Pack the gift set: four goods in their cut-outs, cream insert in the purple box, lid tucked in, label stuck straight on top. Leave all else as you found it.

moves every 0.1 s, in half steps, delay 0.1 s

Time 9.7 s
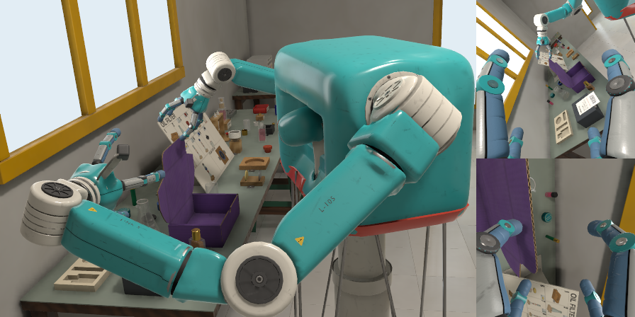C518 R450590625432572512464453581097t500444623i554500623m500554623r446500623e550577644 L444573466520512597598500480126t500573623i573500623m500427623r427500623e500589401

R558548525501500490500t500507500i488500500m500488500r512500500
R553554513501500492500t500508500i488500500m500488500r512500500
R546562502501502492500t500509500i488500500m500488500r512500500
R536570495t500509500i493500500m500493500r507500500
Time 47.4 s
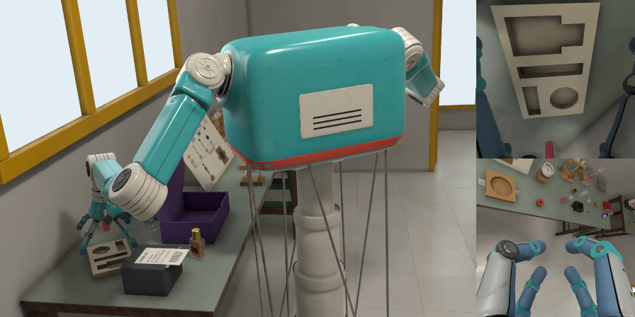C518 R569580730461565566578486561036t500476623i525500623m500525623r475500623e643588669 L400653573484599507454499411126t500592609i593500610m500407610r407500610e442595507

L482438540517530553500
L482432548513538551500
L484430562508546547500
L489434575506550540500
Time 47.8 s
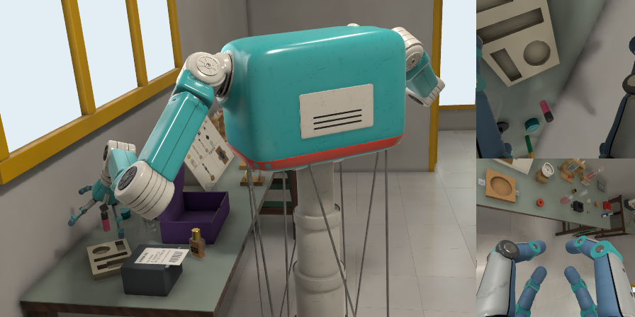C518 R569580730461564566578486561036t500476623i525500623m500525623r475500623e643588669 L395641582456587523438489422126t500592609i593500610m500407610r407500610e446593503

L493450581503546534500
L499468578501540528500
L499482560500528520500
L499492538501516514500
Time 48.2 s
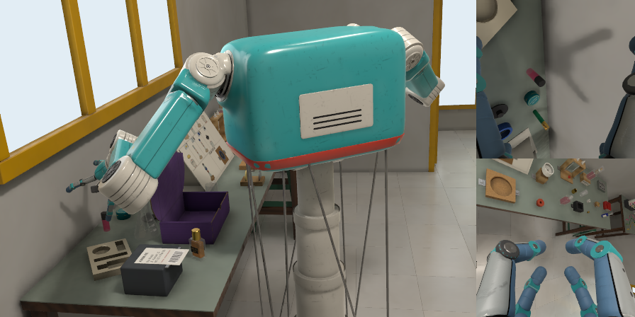C518 R569580730461565566578486561036t500476623i525500623m500525623r475500623e643588669 L393629601446572544419471449126t500592609i593500610m500407610r407500610e437591506

L502498518501508508500
hold
L500498500
hold
hold
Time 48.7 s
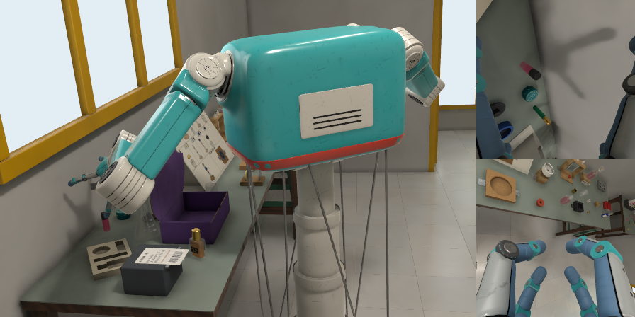C518 R569580730461565566578486561036t500476623i525500623m500525623r475500623e643588669 L393629605445569547418467454126t500592609i593500610m500407610r407500610e435592509

Lt500497502i497500502m500503502r502500502
Lt500491508i491500507m500509507r509500507
Lt500485512i484500511m500516511r516500511
Lt500484511i483500511m500517511r517500511
Li487500507m500513507r513500507
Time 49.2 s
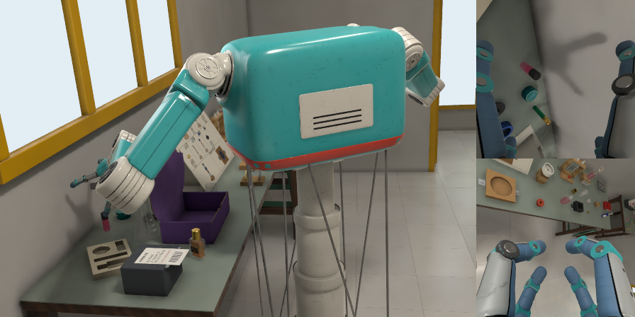C518 R569580730461565566578486561036t500476623i525500623m500525623r475500623e643588669 L393629605445569547418467453126t500581619i583500618m500417618r417500618e435592509

Lt500494503
hold
hold
L500492498500502500500
L498484496502506502500t500496500i495500501m500505501r505500501
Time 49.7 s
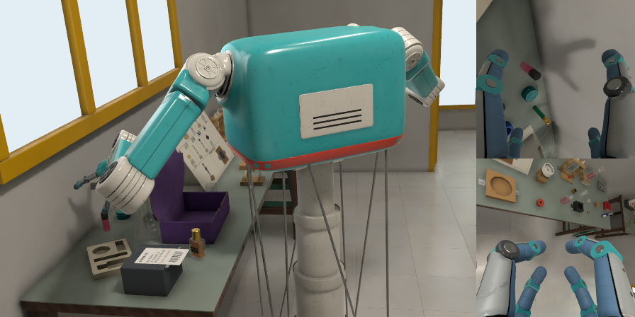C518 R569580730461565566578486561036t500476623i525500623m500525623r475500623e643588669 L393629605445569547418467453126t500573623i573500623m500427623r427500623e435592509

L498474496503514506500t500488500i487500501m500513501r513500501
L497470494503520508500m500513500r512500500e498466476
L495476494503524512500t500491499i490500499m500510499r510500499e500462474
L496488498505526514500t500494499i490500499m500510499r510500499e502464476
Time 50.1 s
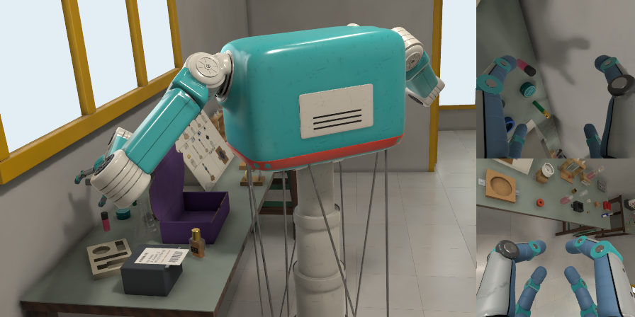C518 R569580730461565566578486561036t500476623i525500623m500525623r475500623e643588669 L393625604448567553415465461111t500562624i562500624m500438624r438500624e434586505

L496508500505528514500t500494500i490500500m500511500r511500500e504474482
L498526502505528516500t500494500i488500500m500512500r512500500
L500540502508526517500t500494500i488500500m500512500r512500500
L502550502508526517500t500493500i489500500m500512500r512500500
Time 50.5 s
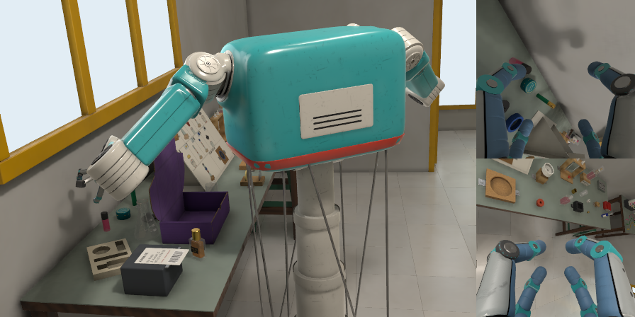C518 R569580730461564566578486561036t500476623i525500623m500525623r475500623e643588669 L392626605453560565413457477091t500555623i551500623m500450623r450500623e435581501

L504556500508524519500t500492500i488500500m500512500r512500500
L502556502508524519500t500491500i495500500m500505500r505500500
L500558502508522517500t500491500i495500500m500505500r505500500
L498556504508518517500t500488500i496500500m500503500r504500500
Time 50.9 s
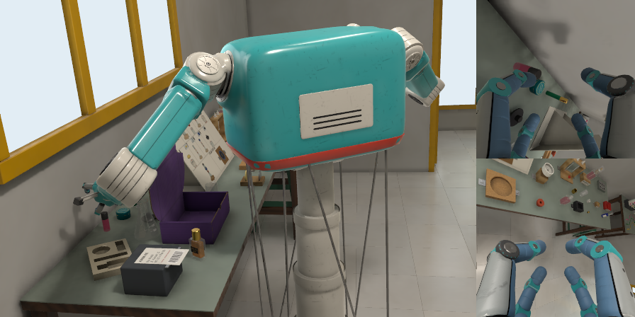C518 R569580730461565566578486561036t500476623i525500623m500525623r475500623e643588669 L393638605459550577417446491069t500545623i538500623m500463623r463500623e438585502

L498550504505514516500t500498500i493500499m500506499r506500499
L498540504505512512500t500498500i497500500m500502500r502500500
L498528502503508506500t500497500i497500500m500502500r502500500
L498518500500504504500t500492499i494500499m500506499r507500499
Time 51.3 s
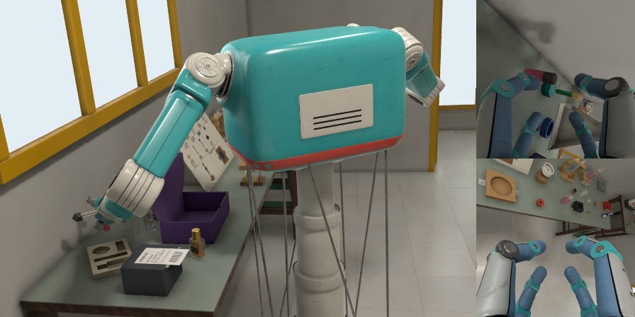C518 R569580730461565566578486561036t500476623i525500623m500525623r475500623e643588669 L393649606464541584422437498058t500538623i533500623m500467623r467500623e441593506

Lt500499500i499500500m500501500r501500500
L500500500t500499500i502500500m500498500r498500500
Lt500501500
hold
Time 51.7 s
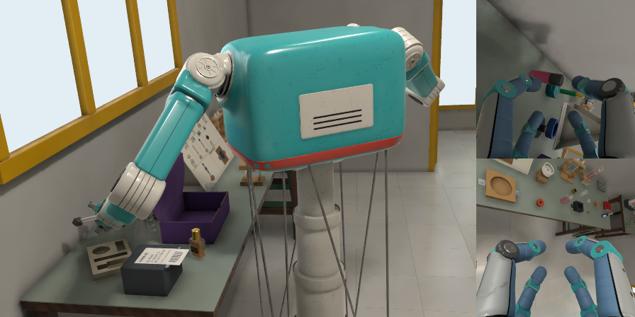C518 R569580730461565566578486561036t500476623i525500623m500525623r475500623e643588669 L392652607465541584424435499052t500534623i532500623m500468623r468500623e441595507

hold
L496500504i501500500
L493506511
L490514521
L487518531
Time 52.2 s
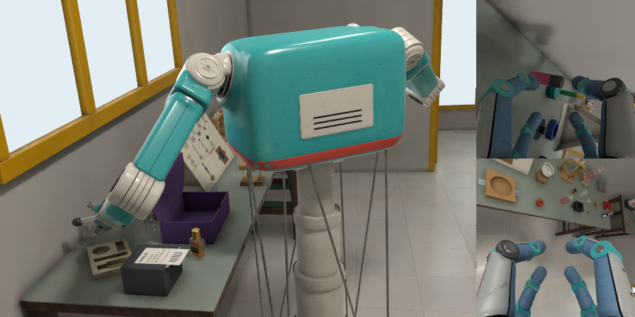C518 R569580730461564566578486561036t500476623i525500623m500525623r475500623e643588669 L392653608465541584424436499054t500534623i533500623m500467623r467500623e440595508

L485520533
L487518531
L489516529
L488514525
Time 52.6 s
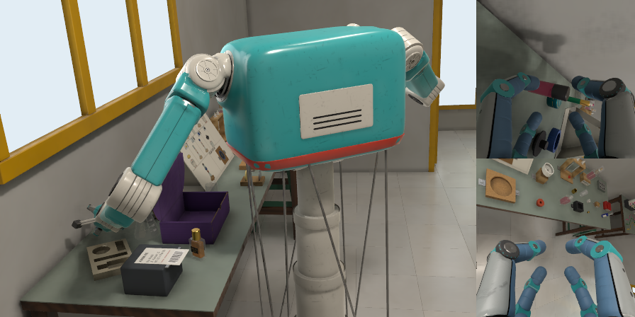C518 R569580730461565566578486561036t500476623i525500623m500525623r475500623e643588669 L389657615465541584424436499054t500534623i534500623m500467623r467500623e437600515

L492510519
L495504512
hold
L500498500
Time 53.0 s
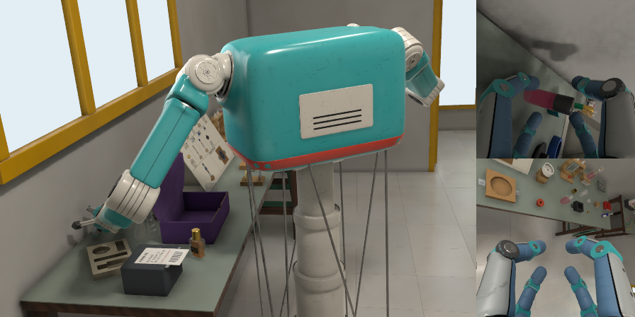C518 R569580730461565566578486561036t500476623i525500623m500525623r475500623e643588669 L387660619465541584424436499054t500534623i534500623m500467623r467500623e435602519

Lt500496500i496500500m500503500r504500500
Lt500488500i488500500m500511500r511500500
Lr511500500
L500498500t500488500i488500500m500511500r512500500
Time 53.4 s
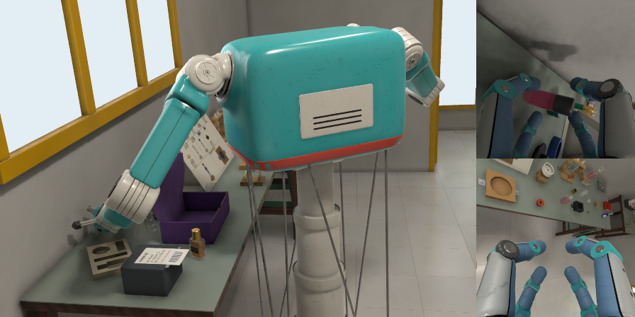C518 R569580730461565566578486561036t500476623i525500623m500525623r475500623e643588669 L387660619465541584424436499046t500529623i530500623m500470623r470500623e435603519

Lt500488500i488500500m500512500r512500500
Lt500489500i488500500m500512500r512500500
Lt500499499i496500498m500503499r503500498
Lt500495496i491500494m500509495r510500494
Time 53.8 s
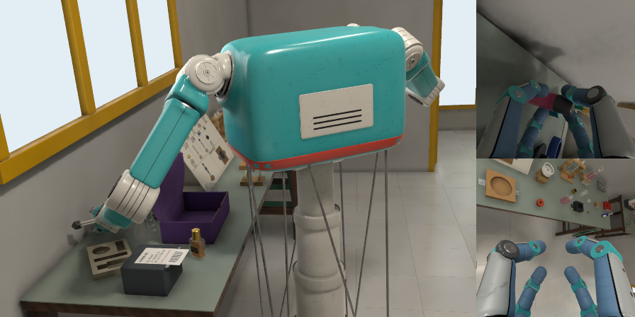C518 R569580730461565566578486561036t500476623i525500623m500525623r475500623e643588669 L387660619465541584424436499025t500518625i520500625m500479625r480500625e435603520

Lt500490493i485500490m500515490r516500490
Lt500489494i483500491m500516491r517500491
Lt500491495i484500492r515500492
Lr514500493
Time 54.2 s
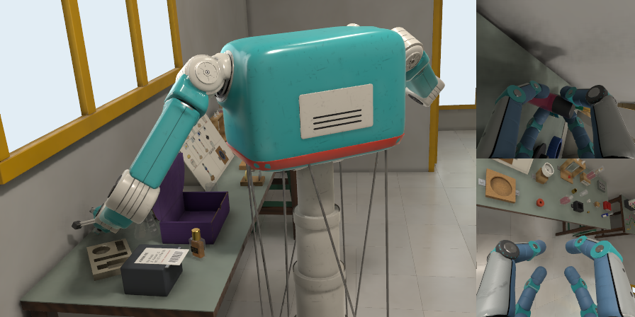C518 R569580730461565566578486561036t500476623i525500623m500525623r475500623e643588669 L387660619465541584424436499023t500517622i519500623m500480623r482500622e435602520

hold
hold
L500494498
L502490500
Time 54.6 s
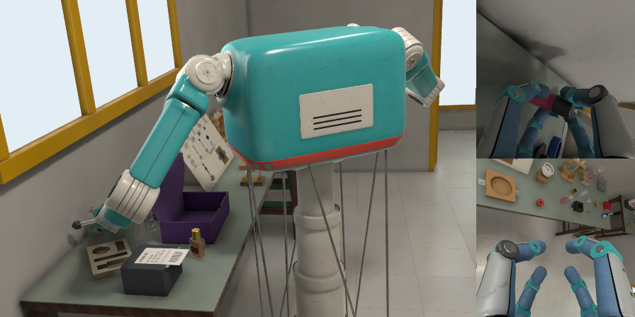C518 R569580730461565566578486561036t500476623i525500623m500525623r475500623e643588669 L387660619465541584424436499023t500517622i519500623m500480623r482500622e435603520

L504486502500504500500
L511484505498510500500
L519486508496518498500
L525492510494522497500
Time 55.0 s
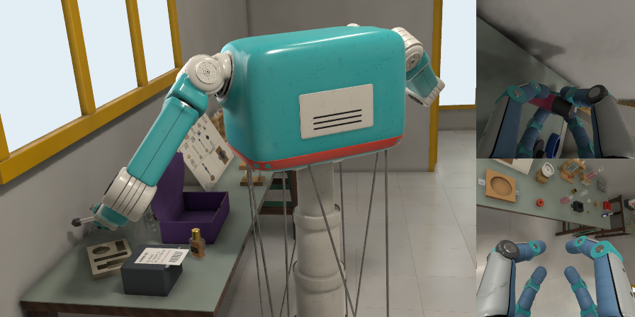C518 R569580730461565566578486561036t500476623i525500623m500525623r475500623e643588669 L388658620468541585424436502023t500517622i519500623m500480623r482500622e433600519

L525498510494522497500
L521500508494518499500
L511504505496510500500
L504508502498506500500
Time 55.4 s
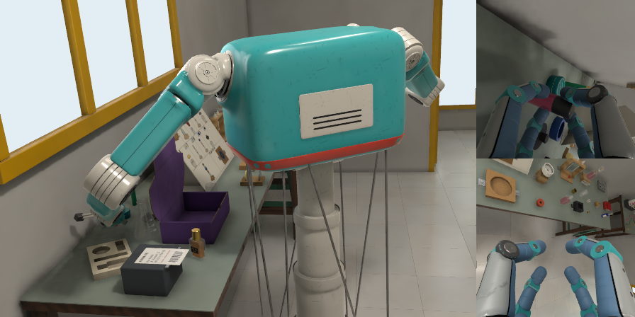C518 R569580730461565566578486561036t500476623i525500623m500525623r475500623e643588669 L393658622481546587424438517023t500517622i519500623m500480623r482500622e424593520

L502508500
L500508500
L500506500
Li484499492m501516492r514499494
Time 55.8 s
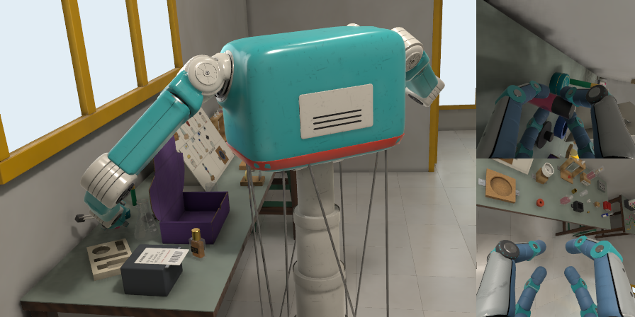C518 R569580730461565566578486561036t500476623i525500623m500525623r475500623e643588669 L394660622484547587424438519023t500517622i519500623m500480623r482500622e423593521

L502500498t500492496i484499492m501516492r514499494
Li484499492r514499493
Li484499492m501516492r514499493
L500500498i484499492m501516492r514499493
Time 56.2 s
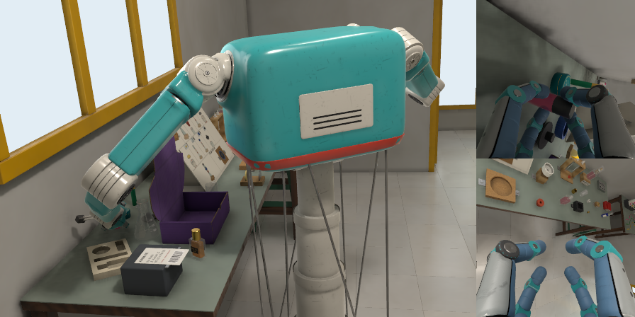C518 R569580730461565566578486561036t500476623i525500623m500525623r475500623e643588669 L394660622484546587424438519023t500517622i519500623m500480623r482500622e424593521

Lt500494497i488499494m501513494r510499495
Lt500498499i496500498m500504498r504500498
Lt500501500i501500500m500499500r499500500
Lt500502500i502500500m500498500r498500500
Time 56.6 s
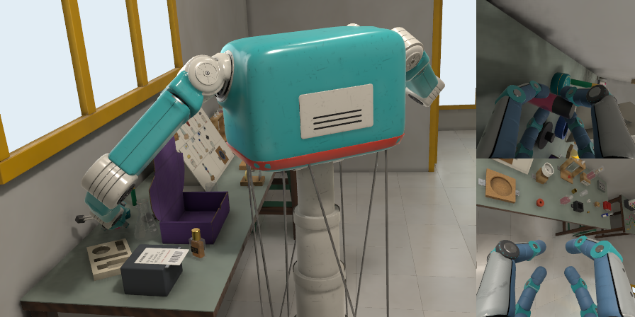C518 R569580730461565566578486561036t500476623i525500623m500525623r475500623e643588669 L394660622484546587424438519024t500517622i519500623m500480623r481500622e424593521

Lt500503500i503500500m500497500r497500500
Lt500504500i504500500m500496500r497500500
Lt500513500i513500500m500487500r488500500
Lm500490500
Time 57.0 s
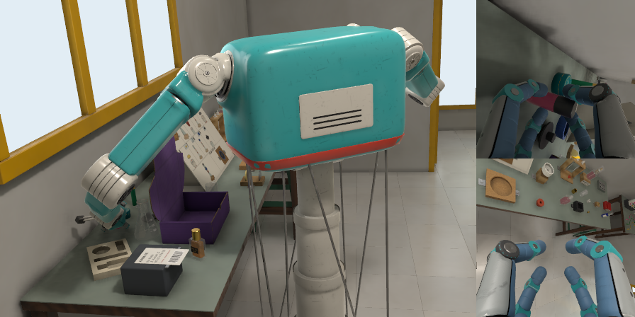C518 R569580730461565566578486561036t500476623i525500623m500525623r475500623e643588669 L394661622484547587424438519031t500521622i522500623m500477623r478500623e424593521

hold
Lt500504500
hold
hold
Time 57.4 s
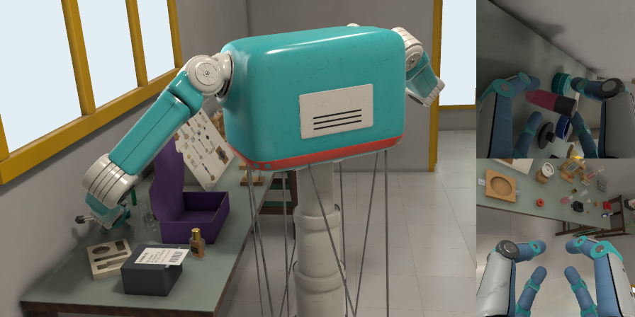C518 R569580730461565566578486561036t500476623i525500623m500525623r475500623e643588669 L394661622484547587424438519052t500532622i533500623m500467623r468500623e424593521

hold
L502494496
L503486490
L504476482
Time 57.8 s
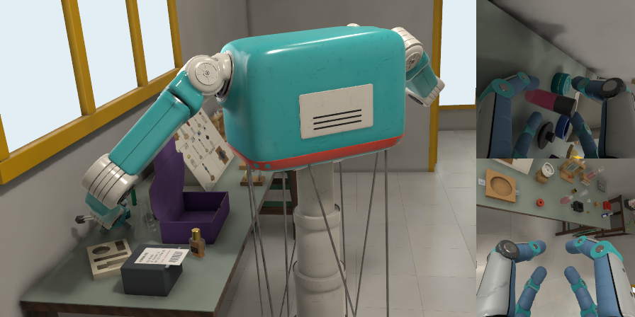C518 R569580730461565566578486561036t500476623i525500623m500525623r475500623e643588669 L394660622484547587424438519053t500534623i534500623m500467623r467500623e424593521

L504466478500498498500
L500454478495492494500
L497438484491484491500
L496422504488472483500
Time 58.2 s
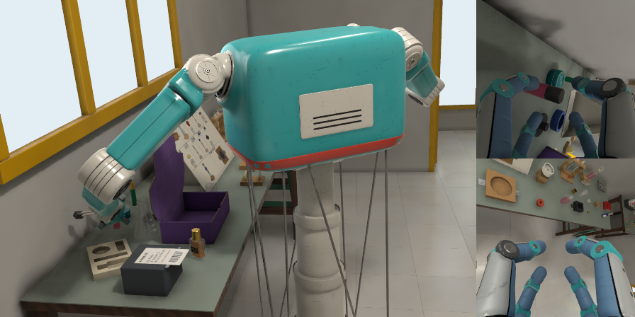C518 R569580730461565566578486561036t500476623i525500623m500525623r475500623e643588669 L394654618482548586423439518053t500534623i534500623m500467623r467500623e423587516

L500410526486464475500e472456503
L516408549489458467500e474484520
L534414561493454463500e476514540
L547428558497456464500
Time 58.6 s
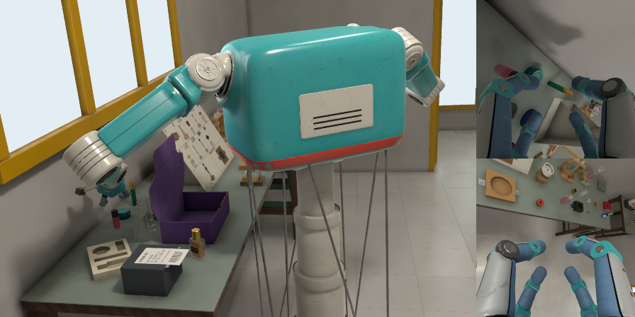C518 R569580730461564566578486561036t500476623i525500623m500525623r475500623e643588669 L395636623471560575411455501053t500534623i534500623m500467623r467500623e418578516

L551446550499464470500
L543466534500474480500
L530480519501482488500
L515492509
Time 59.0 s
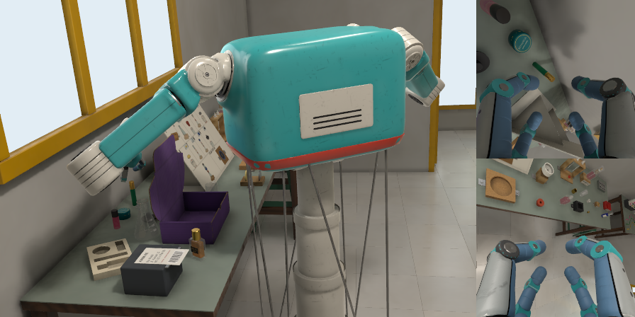C518 R569580730461565566578486561036t500476623i525500623m500525623r475500623e643588669 L405624633466567565406475476053t500534623i534500623m500467623r467500623e416588527

L504498502500498498500
hold
L500498498
Lt500500501m500499501r499500501
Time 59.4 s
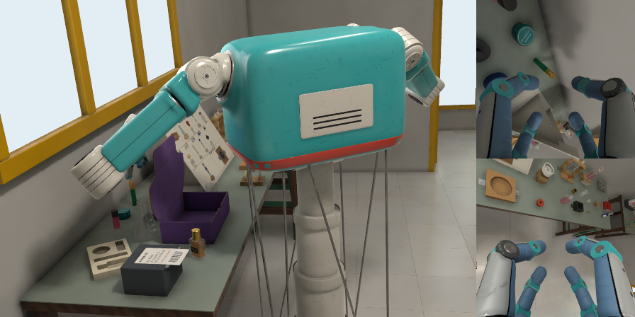C518 R569580730461565566578486561036t500476623i525500623m500525623r475500623e643588669 L406623635465568564406478472053t500534623i534500623m500467623r467500623e416590529

Lt500506502i509500502m500494502r490500503
Lt500518504i529500502m500482504r475500503
Lt500530502i545500496m500470502r453500494
Lt500528499i548500487m500468498r450500485
Lt500522496i536500484m500477496r462500483
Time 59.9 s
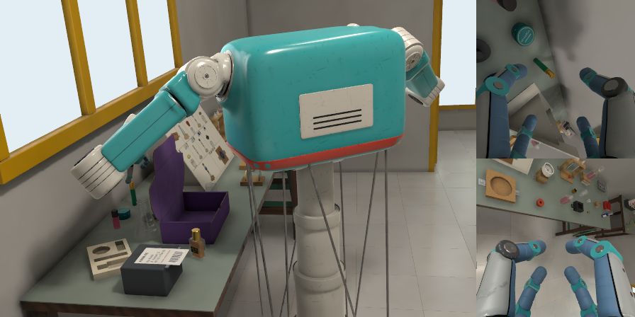C518 R569580730461565566578486561036t500476623i525500623m500525623r475500623e643588669 L406623635465568564406478472088t500551627i559500626m500450627r442500626e416590529

Li519500488r483500490
Li509500493r492500494
Lt500501500r496500497
hold
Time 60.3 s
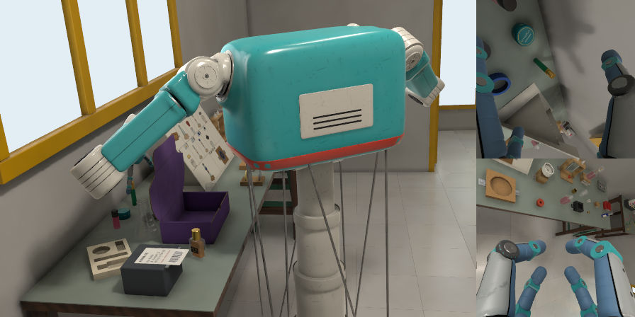C518 R569580730461565566578486561036t500476623i525500623m500525623r475500623e643588669 L406623635465568564406478472126t500573623i594500611m500428623r407500611e416590529

L500500498
L497502494498498498500t500495500m500504500
L493504489495498494500t500488500m500512500
L491508487495496494500t500489500m500512500
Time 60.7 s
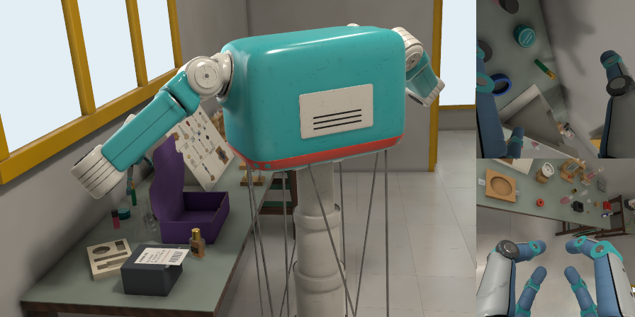C518 R569580730461565566578486561036t500476623i525500623m500525623r475500623e643588669 L406624634465569563406479472126t500569624i596500609m500430623r404500609e416590529

L488512483495496492500t500490499m500511499
L488514479495496490500t500493500m500511500
L488514479495496490500t500495500m500511500
L488516481493494491500t500495500m500512500
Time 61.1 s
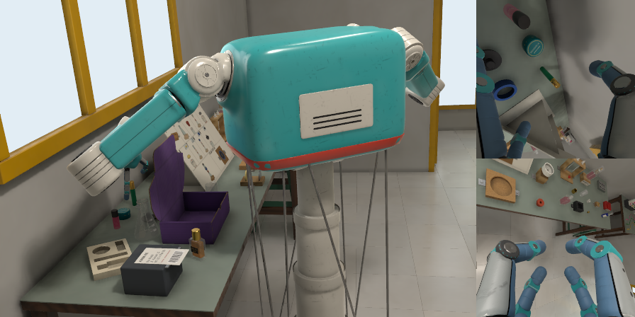C518 R569580730461565566578486561036t500476623i525500623m500525623r475500623e643588669 L404627630468574559406483470098t500557623i596500609m500445623r404500609e416587527

L488518483493494491500t500494500m500511500
L488518483493494491500t500493500m500512500
L488520483493494491500t500492500m500512500e502502498
L491520485493494491500t500492500m500512500
